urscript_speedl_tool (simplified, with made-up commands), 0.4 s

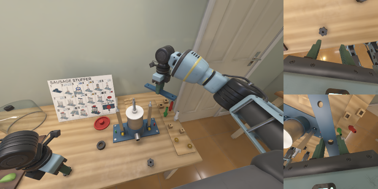R 107 347 453, 0 100 0, 65 0 76, 34. L -336 487 102, 0 100 -1, 98 0 -19, 54. Base. Head -12 40. Camera 1362, 0 64 77, 100 0 0

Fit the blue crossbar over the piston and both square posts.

right: speedl(in_tool([0.008, -0.043, -0.064, 0.00, 0.00, -0.31]), a=5)
right: rq_move(200)
left: speedl(in_tool([0.000, 0.000, 0.000, 0.00, 0.00, 0.00]), a=5)
left: rq_move(129)
set_base([0.000, 0.000, 0.000])
set_head([0.00, 0.00])
